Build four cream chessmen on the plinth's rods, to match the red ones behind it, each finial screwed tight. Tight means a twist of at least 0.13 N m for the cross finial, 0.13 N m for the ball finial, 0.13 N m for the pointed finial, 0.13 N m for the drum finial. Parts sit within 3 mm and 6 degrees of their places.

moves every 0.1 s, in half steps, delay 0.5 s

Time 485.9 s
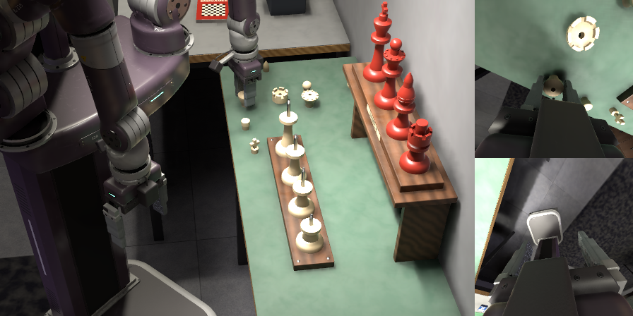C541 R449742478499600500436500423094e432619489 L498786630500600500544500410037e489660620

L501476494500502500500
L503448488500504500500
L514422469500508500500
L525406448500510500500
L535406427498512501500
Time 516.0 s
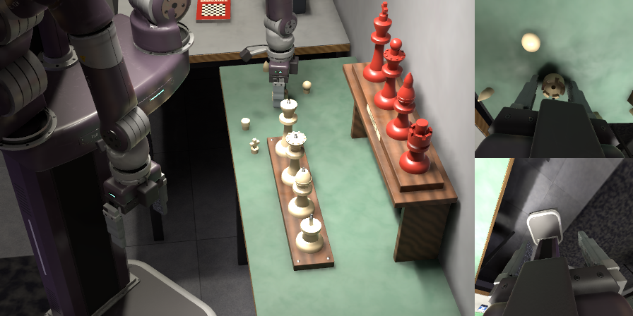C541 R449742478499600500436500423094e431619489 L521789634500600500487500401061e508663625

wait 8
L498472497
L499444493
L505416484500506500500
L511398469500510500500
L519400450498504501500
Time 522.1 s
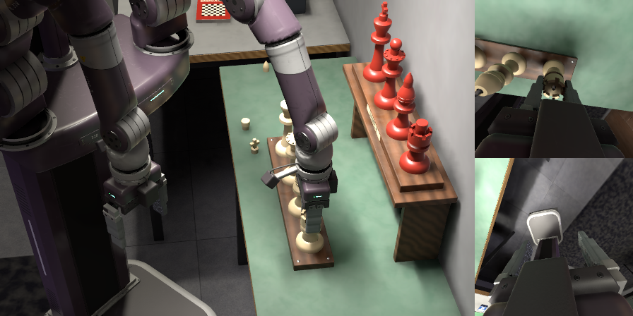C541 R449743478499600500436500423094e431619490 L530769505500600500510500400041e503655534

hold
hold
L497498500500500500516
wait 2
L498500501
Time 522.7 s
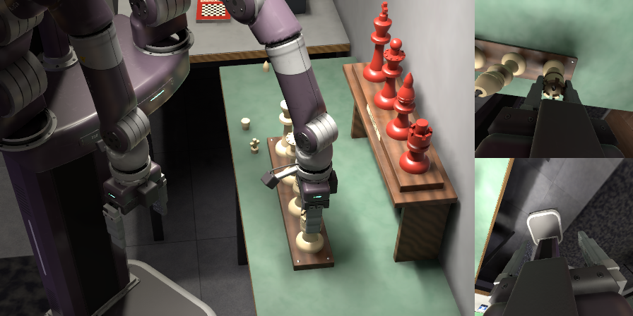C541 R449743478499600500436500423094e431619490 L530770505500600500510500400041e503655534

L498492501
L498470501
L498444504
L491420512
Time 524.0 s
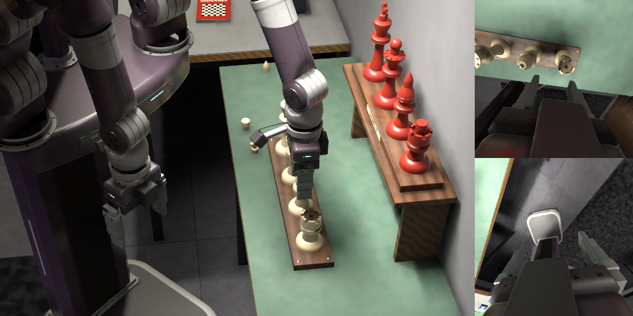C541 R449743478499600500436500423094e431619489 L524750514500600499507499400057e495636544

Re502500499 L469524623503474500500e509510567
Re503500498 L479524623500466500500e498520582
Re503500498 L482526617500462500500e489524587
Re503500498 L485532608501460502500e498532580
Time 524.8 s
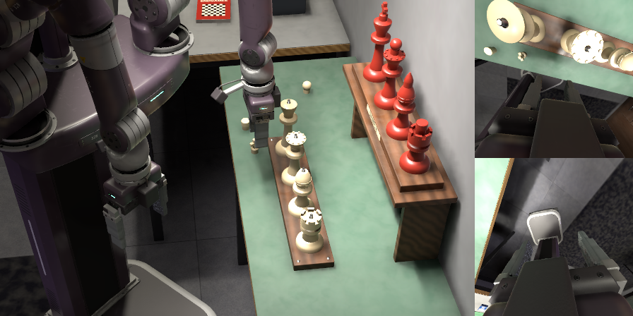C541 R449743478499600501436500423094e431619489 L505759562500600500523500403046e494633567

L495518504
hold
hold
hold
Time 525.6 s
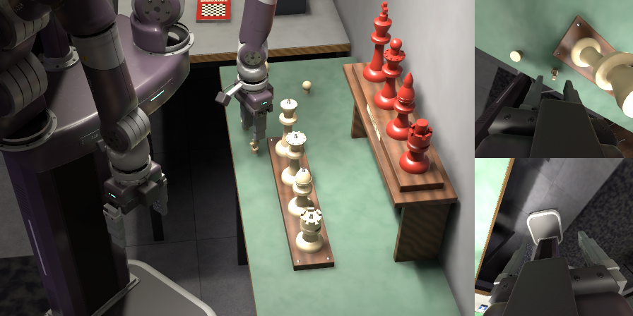C541 R449742478499600500436500423094e432618489 L503775583500600500549500413043e504647583

L503542500499496498500
L500542500
L498530501
L498516501
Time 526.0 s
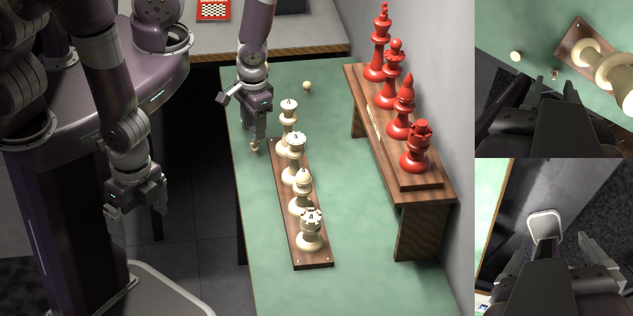C541 R449742478499600500436500423094e432618489 L503775583500600500549500413043e504647583

L497506500
hold
hold
L498498501500500500460
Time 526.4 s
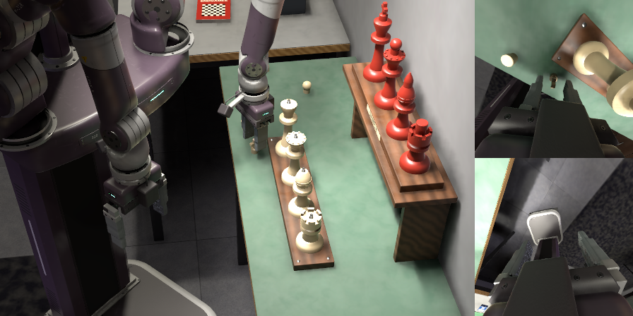C541 R449742478499600500436500423094e432618489 L503784583500600500551500414043e509657584

L498498501500500500460
L500500500500500500460
hold
L497498500500500500465
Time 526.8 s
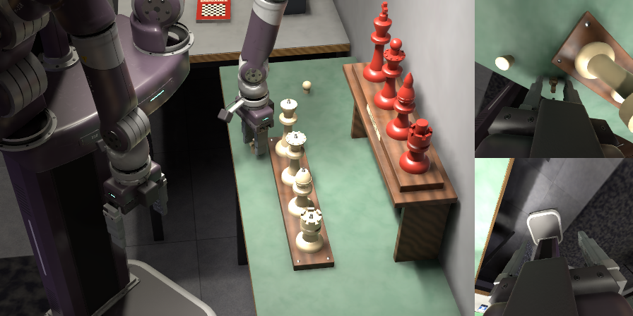C541 R449742478499600500436500423094e432618489 L503786583500600500551500414043e509659584

hold
hold
hold
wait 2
L498476501
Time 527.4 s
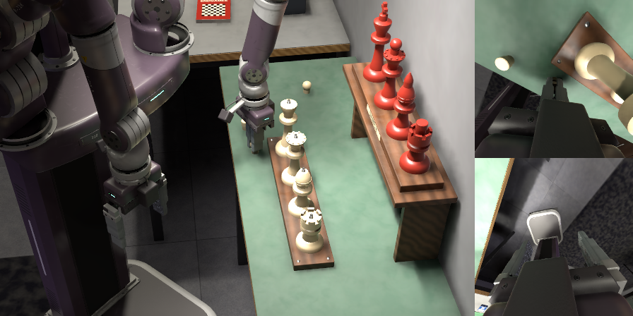C541 R449742478499600500436500423094e432618489 L504786583500600500551500414007e510659584

L498448501
Re491504505 L497416500e489464499
L499396498500496500500e455398497
Re497500500 L500392500500476500500e439394497
Re500500500 L500404500500454503500e460408498
Re497500502 L506418498500434503500e476422498
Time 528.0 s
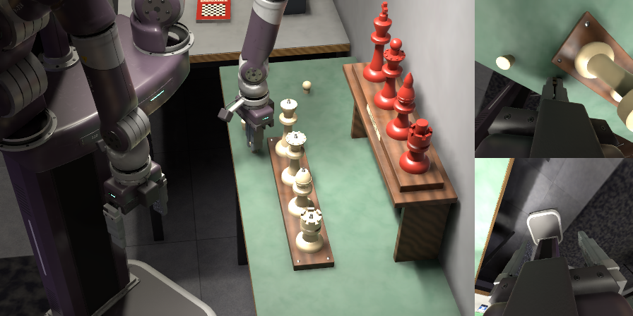C541 R449742478499600500436500423094e432619489 L504784583500600500551500414007e509657584

L510430497498422501500e450438498
Re494502505 L516436498498416501500e446450499
L522436496500412500500
L535446493500414500500
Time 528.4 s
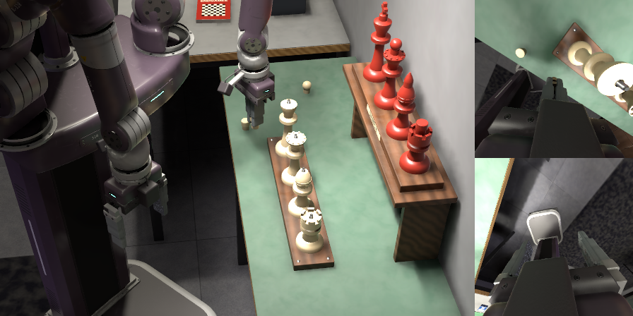C541 R449742478499600500436500423094e431619489 L504764583501600500557499418007e500637583

L547460489498416501500
L556478487498420501500
L557492489500426500500
L544502491499448498500
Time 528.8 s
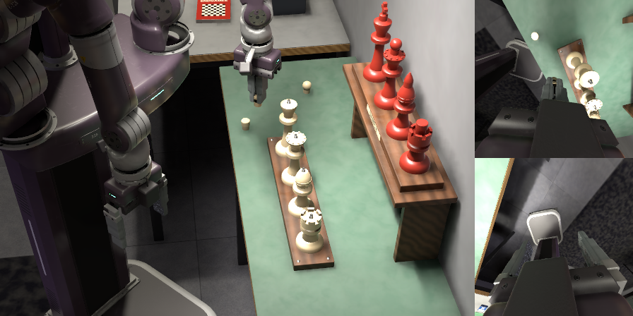C541 R449743478499600500436500423094e430619490 L506748583500600500592500460007e491623583

L526506495499468498500
L510504497500484497500
hold
hold
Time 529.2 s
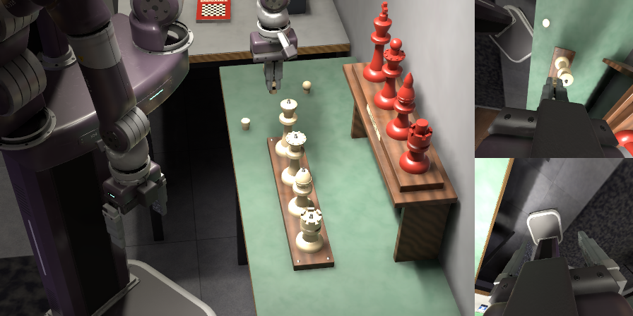C541 R449742478500600500436500423094e430619490 L516739581499600500598501522007e488618582

hold
L498500501
hold
L498502501
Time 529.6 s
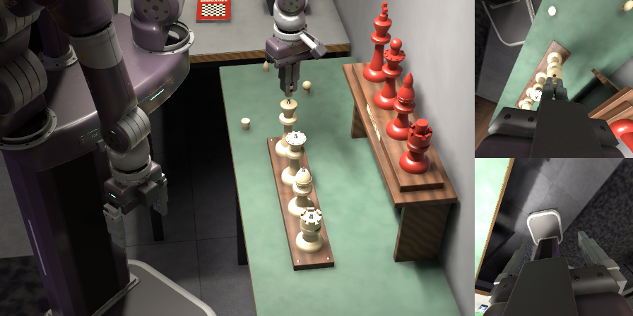C541 R449743478499600500436500423094e430619490 L523741579500600500588500548007e493620581

L498504501
L498506501
L498504501
L498502501
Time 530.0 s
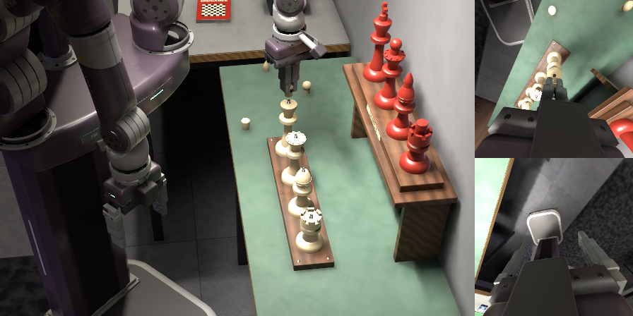C541 R449743478499600500436500423094e430619490 L523741579500600500588500548007e493620581

hold
L497500500
L497500500
hold
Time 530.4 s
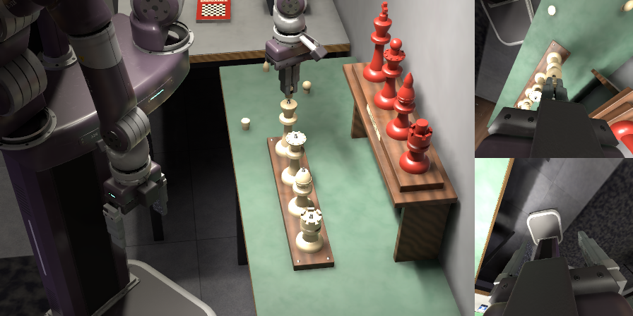C541 R449743478499600500436500423094e430619490 L523742579500600500588500548007e494621581

hold
hold
L497502500
L499504498
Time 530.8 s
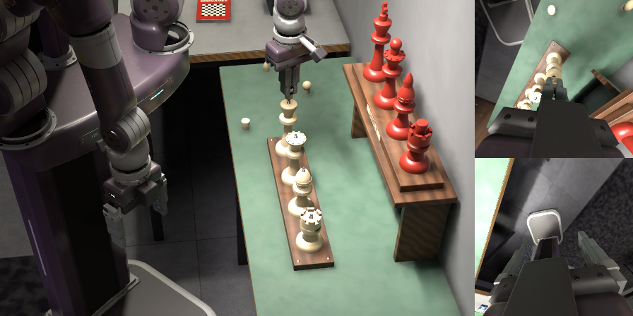C541 R449743478499600500436500423094e430619490 L523743579500600500588500548007e494621581

L500506500
L498506501
L497504500
L497502500
L497502500
L498504501
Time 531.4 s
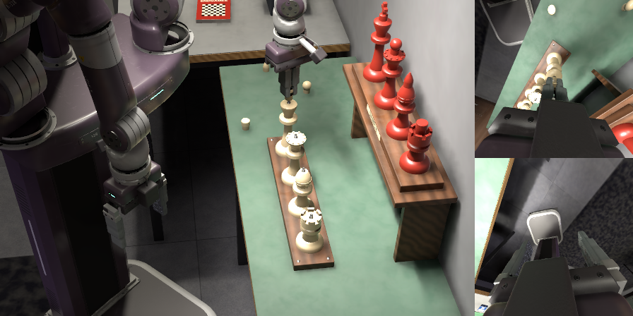C541 R449743478499600500436500423094e430619490 L523743579500600500588500548007e495622581

hold
L497502500
L497502500
L497498500
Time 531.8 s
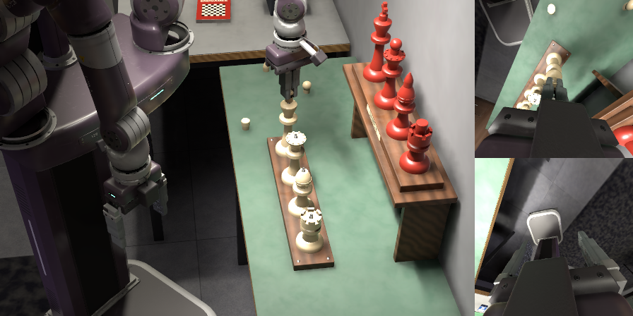C541 R449742478499600500436500423094e430619490 L523745579500600500588500548007e496623581

hold
hold
hold
hold
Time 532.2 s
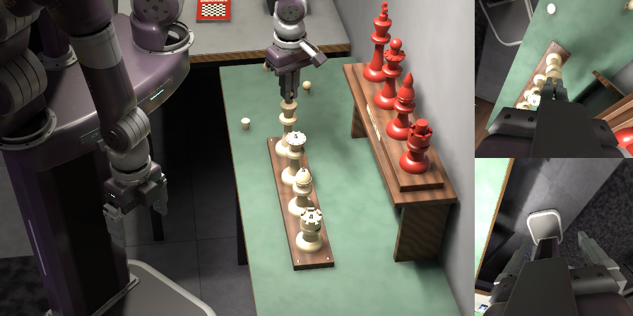C541 R449743478499600500436500423094e430619490 L523746579500600500588500548007e497623581

hold
L497498500500528500500
L497498500500558500500
L497498500500584500500
L497498500500600500500
L497498500500606500500
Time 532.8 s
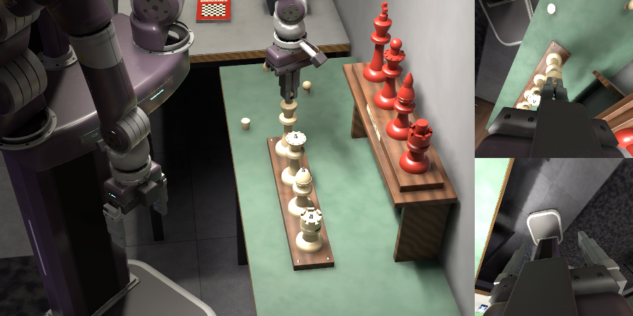C541 R449743478499600500436500423094e430619490 L523746579500600500588500548007e496623581

L497498500500608500500
L496498498502608499500
L496498498502610499500
L496500498500610500500
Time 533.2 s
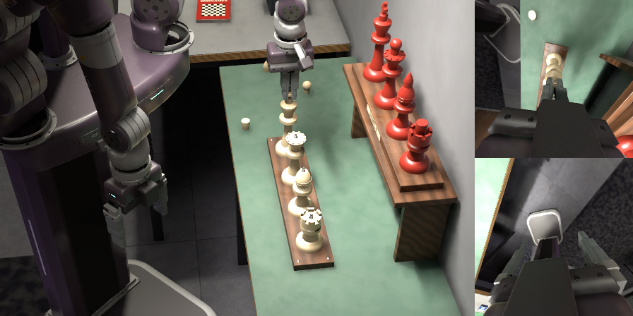C541 R449743478499600500436500423094e430619490 L523746579500600500600500502007e497623581

L496500498500604500500
L496500501500576500500
L496498501500552500500
L496498501502538499500
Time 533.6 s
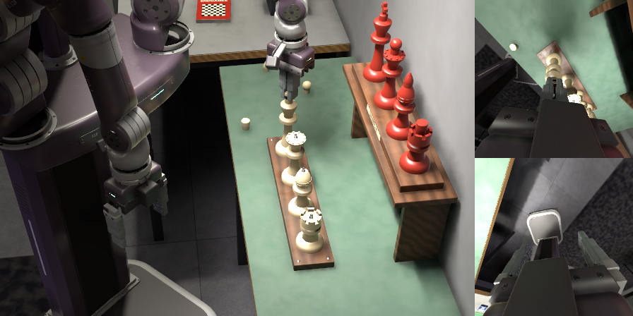C541 R449742478499600500436500423094e430619490 L523746579500600500570500429007e497623581

L496500501500536500500
L496500501499536498500
L496500501500540500500
L496500501500566500500
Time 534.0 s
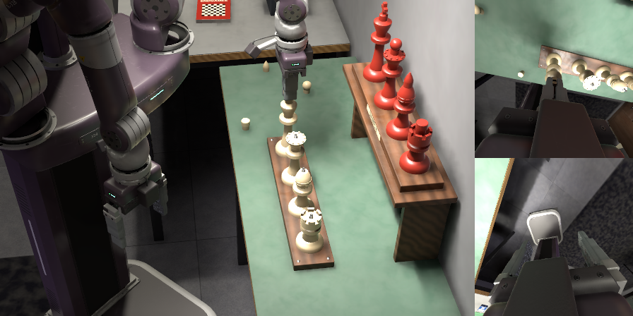C541 R449743478499600500436500423094e430619490 L523746579500600500511500401007e497624581

L496500501502594499500
L496500501502606499500
L496500501500608500500
L496500501500608500500
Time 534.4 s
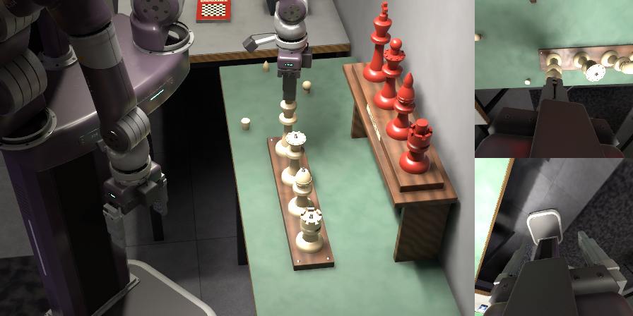C541 R449743478499600500436500423094e430619490 L523746579500600500483500401007e497624581

L496500501502610499500
L496500501502610499500
L496500501502610499500
L497500502502610499500
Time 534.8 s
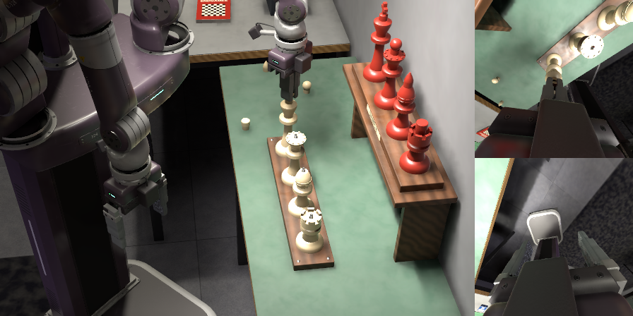C541 R449743478499600500436500423094e430619490 L523746579500600500424500435007e497624581

L497500502502608499500
L497500502502610499500
L497500502502606499500
L498500501502590499500
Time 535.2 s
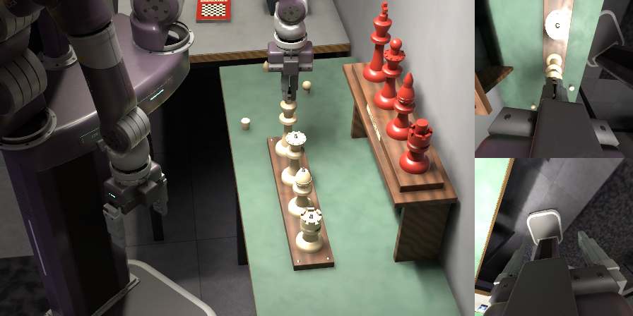C541 R449743478499600500436500423094e430619490 L523746579500600500401500512007e497624581

L498500501500570497500
L498500501499540498500
L498498501500514500530
hold
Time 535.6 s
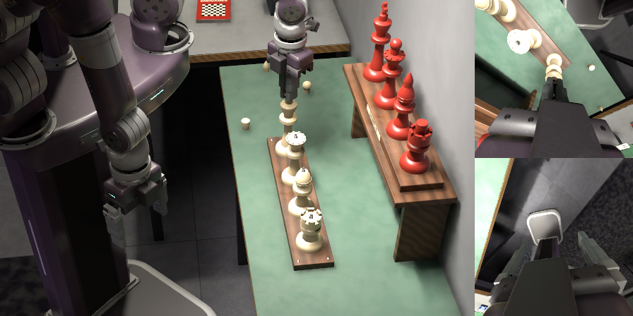C541 R449743478499600500436500423094e430619490 L523746579499600500441500581007e497624581

hold
L497500500
L497500500499494498500
L497498500499472498500
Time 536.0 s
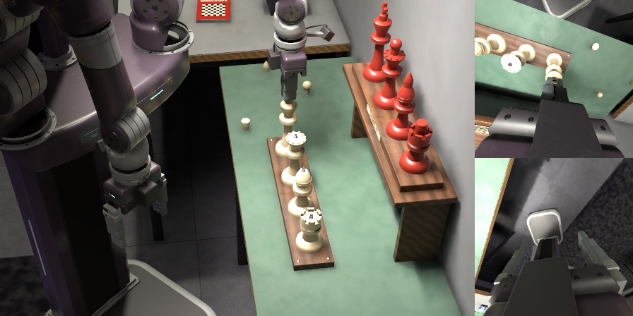C541 R449743478499600500436500423094e430619490 L523746579500600500480500598012e497624581

L498498501500444500500
L498498501500416500500
L498498501500398500500
L497498500500390500500
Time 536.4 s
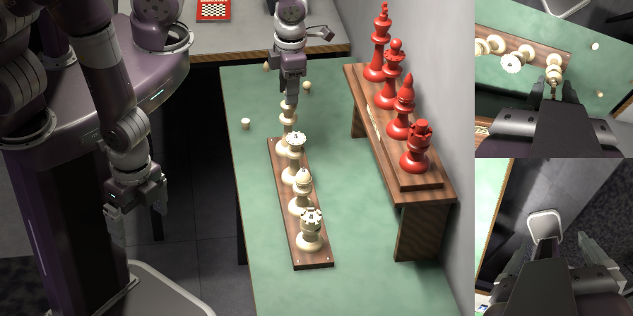C541 R449742478499600500436500423094e430619490 L523746579499600500480500598037e497624581

L497500500500390500500
L497498500500388500500
L497498500498388501500
L498498501498388501500
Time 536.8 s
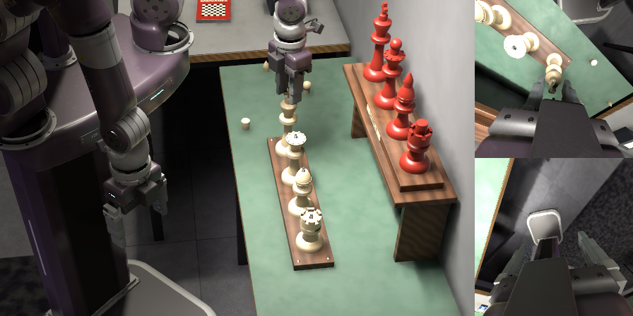C541 R449743478499600500436500423094e430619490 L523746579500600500436500577037e497624581

L498498501500390500500
L497498500500390500500
L497498500500390500500
L498498501500390500500
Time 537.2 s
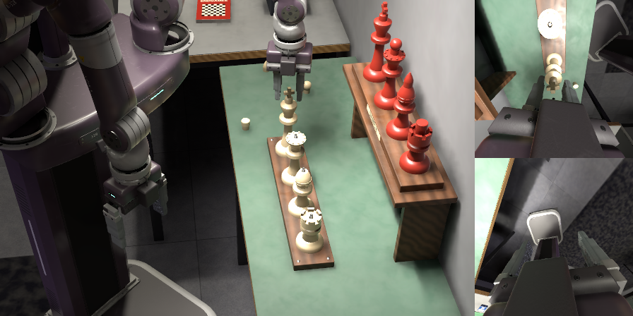C541 R449743478499600500436500423094e430619490 L523746579500600500400500503037e497623581

L500498500497390500500
L497500500497390500500
L497500500500388500500
L497498500500388500500
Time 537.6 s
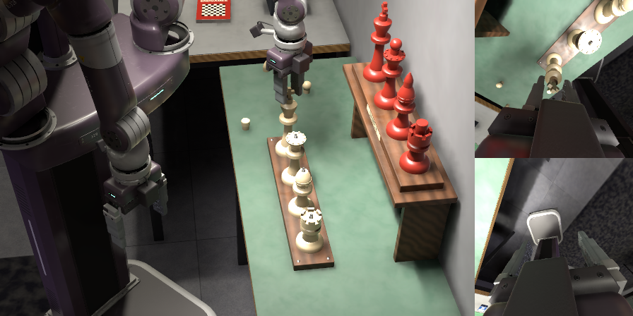C541 R449743478499600500436500423094e430619490 L523746579500600500431500428037e497623581

L498498501500388500500
L498498501500388500500
L499498498499388498500
L499498498499388498500
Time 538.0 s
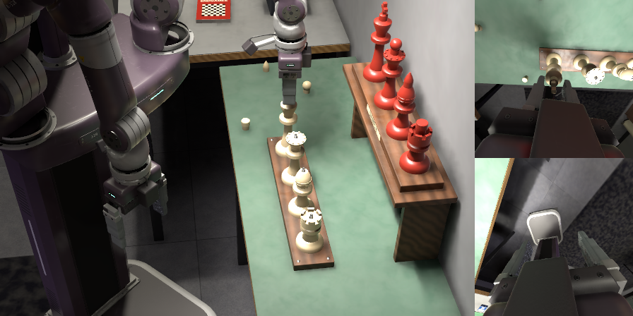C541 R449743478499600500436500423094e430619490 L523746579500600500507500400037e497623581

L498498501498392501500
L498498501498408501500
L497498500500430500500
L497498500502460499500
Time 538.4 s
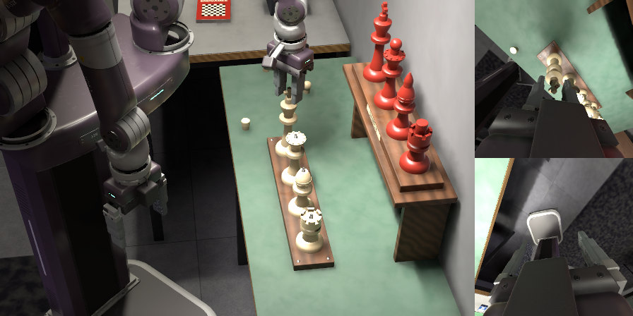C541 R449743478499600500436500423094e430619490 L523746579500600500585500448037e497623581

L497498500499488498480
L497498500499500498500
hold
hold
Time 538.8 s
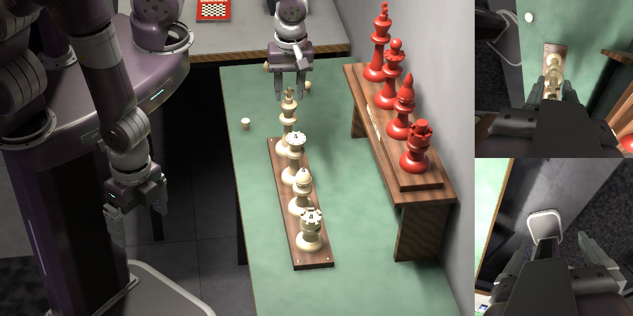C541 R449743478499600500436500423094e430619490 L523746579499600500600501509037e498624581

hold
L496498501500500500493
hold
hold
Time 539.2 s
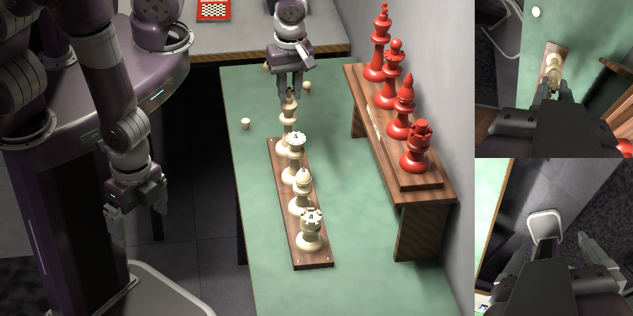C541 R449743478499600500436500423094e430619490 L523746579500600500598500520023e497623581

L496498501500528500500
L496498501500560500500
L496498501500586500500
L496498501502602499500
L496498501502610499500
L496498501502614499500
L497498500501614502500
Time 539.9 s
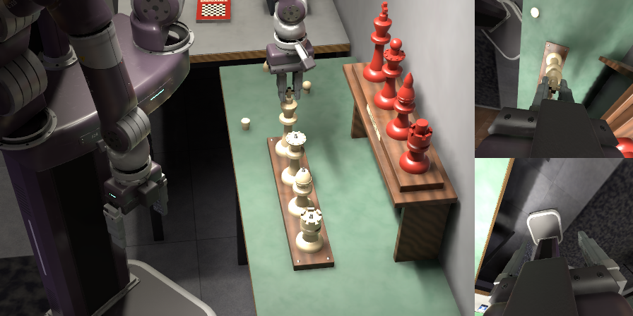C541 R449743478499600500436500423094e430619490 L523746579500600500599500513023e497623581

L497498500501612502500
L497498500502612499500
L497498500502612499500
L497498500500610500500
